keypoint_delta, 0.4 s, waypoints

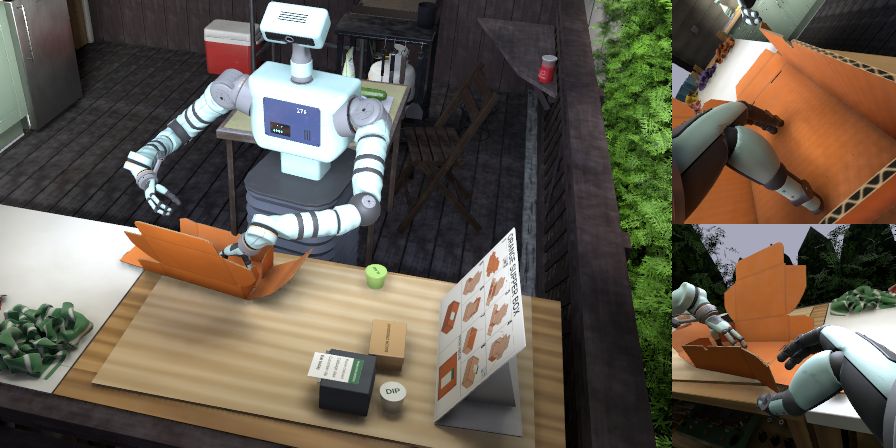R -438 1180 1799, 84 45 -30, -28 -12 -95, 44, tips 13 11 104, 18 68 105, 3 67 105. L -229 1239 1573, 0 100 0, 93 0 -37, 81, tips 12 11 103, 18 -89 104, 3 -90 105. Base. Camera 1263, 2 56 83, 100 -4 0

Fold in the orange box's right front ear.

R499515521508482485494482480t500500500i500500500m500500500 L501511501500500499500501499t500500500i500501500m500500500 B500500500
